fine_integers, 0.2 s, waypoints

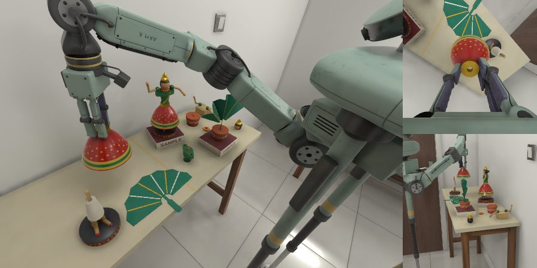R 436 568 1078, 0 0 -100, -89 46 0, 36. Base. Camera -19 547 1377, 68 -41 -60, -44 -89 11
43622,56847,107832,16288,-26846,-57,3597,0,0,0

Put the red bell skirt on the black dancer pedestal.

42686,57351,107932,16283,-26851,-56,2968,-4,0,0
